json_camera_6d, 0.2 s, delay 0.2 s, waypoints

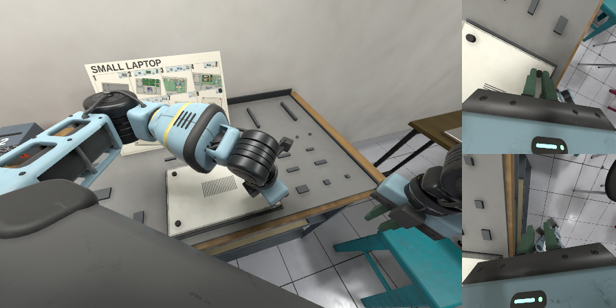R 344 157 379, 0 64 77, 62 60 -50, 20. L 103 100 442, 32 45 83, 51 66 -55, 12. Base. Head 21 50. Camera 477, 0 -64 -77
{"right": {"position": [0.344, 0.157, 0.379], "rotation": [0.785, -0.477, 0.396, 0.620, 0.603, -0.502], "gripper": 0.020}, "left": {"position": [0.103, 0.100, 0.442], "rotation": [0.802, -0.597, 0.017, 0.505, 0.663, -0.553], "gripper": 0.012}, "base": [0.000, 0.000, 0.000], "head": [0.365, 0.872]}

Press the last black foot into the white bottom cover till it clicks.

{"right": {"position": [0.344, 0.157, 0.379], "rotation": [0.784, -0.480, 0.395, 0.621, 0.603, -0.501], "gripper": 0.020}, "left": {"position": [0.108, 0.105, 0.447], "rotation": [0.797, -0.604, 0.024, 0.516, 0.659, -0.548], "gripper": 0.000}, "base": [0.000, 0.000, 0.001], "head": [0.365, 0.872]}
